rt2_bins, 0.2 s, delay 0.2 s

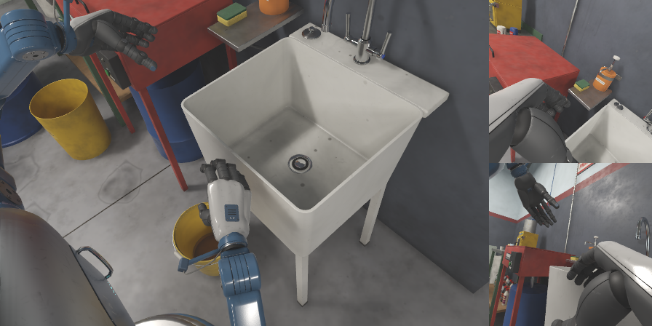R 478 169 837, 11 81 -58, 61 40 68, 82, tips 21 15 176, 30 118 178, 6 119 178, -18 119 173, -39 122 155. L 563 439 1105, 65 -42 -63, -48 -87 8, 136, tips 21 15 175, 30 -148 177, 6 -149 178, -18 -150 173, -40 -147 146. Camera 284 -354 1630, 32 52 -79, 76 -64 -10

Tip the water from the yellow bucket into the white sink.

0 116 139 94 121 119 134 101 128 128 128 128 128 128 128 128 128 128 128 128 128 128 128 128 128 128 128 128 128 0 128 128 128 128 128 128 128 128 128 128 128 128 128 128 128
